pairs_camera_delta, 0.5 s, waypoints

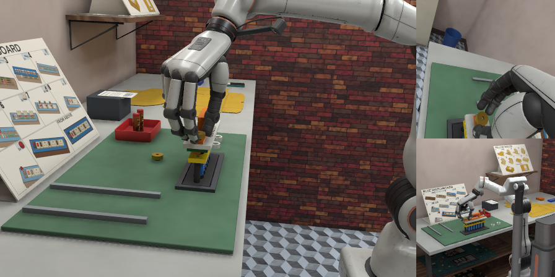R -18 -18 836, -4 95 30, -66 20 -72, 29, tips 21 41 176, 34 91 178, 9 92 178, -14 57 93, -30 56 84. Base. Camera 368, 4 -95 -30

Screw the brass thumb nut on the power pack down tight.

position x=+0 y=+1 z=+0 rotation rx=+0.0 ry=+1.9 rz=+0.5 grip=-12 thumb thumb_x=+1 thumb_y=+7 thumb_z=-1 index index_x=+0 index_y=-6 index_z=-1 middle middle_x=-1 middle_y=-6 middle_z=-1 ring ring_x=+0 ring_y=-1 ring_z=+0 little little_x=+0 little_y=+0 little_z=+0 | base forward=+0 left=+0 turn_left=+0.0
